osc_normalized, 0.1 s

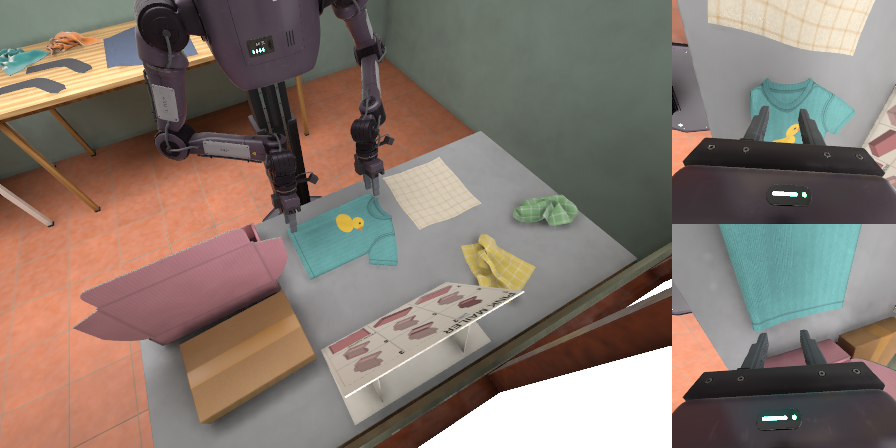R 353 -119 83, 31 -17 -94, 95 0 31, 46. L 352 181 84, 32 0 -95, 95 1 32, 43. Base. Camera 925 -208 885, -52 22 -83, 45 89 -4

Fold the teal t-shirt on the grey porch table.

[0.110, 0.002, -0.007, 0.002, 0.081, 0.001, 0.17, 0.105, 0.007, -0.008, -0.007, 0.089, 0.006, 0.23, 0.000, 0.000, 0.000]
